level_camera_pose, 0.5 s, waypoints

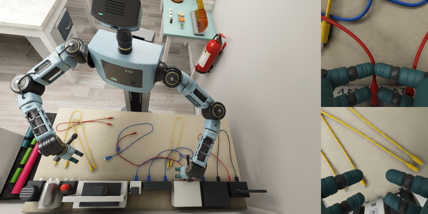R -369 883 136, 0 100 1, 90 0 -43, 26, tips 19 -21 109, 19 21 109, -19 21 109, -19 -21 109. L 267 959 48, 0 100 -1, 100 0 -2, 0, tips 19 6 108, 19 -7 108, -19 -11 108, -19 11 108. Base. Camera 984, 11 88 46, 99 -13 0
R408721284500600501590500457026t500500500i500500500m500500500r500500500 L567740262500600499600500498000t500500500i500500500m500500500r500500500 B500500500

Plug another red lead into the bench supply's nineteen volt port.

R408721284500600501590500457027i500501500 L567741265500600500600500499014t500509501i500492501m500495501r500505502
